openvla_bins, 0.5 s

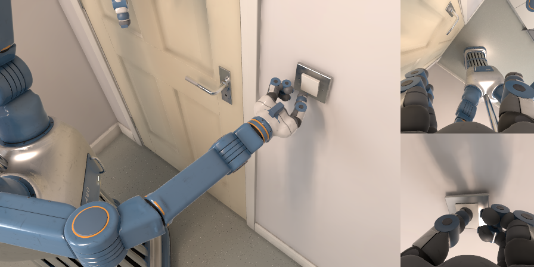R 229 -82 844, 76 -57 30, -65 -68 35, 8, tips 0 -3 115, 15 27 95, -15 27 96. L -156 -285 756, 11 57 81, 7 81 -58, 115, tips 0 72 116, 15 -71 117, -15 -71 117. Camera 1838, -11 -57 -81

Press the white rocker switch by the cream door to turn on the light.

72 178 101 128 128 128 14 128 130 127 128 128 128 128 128 128 128 128 128 128 128 128 255 128 128 128 128 128 128 128 128 128
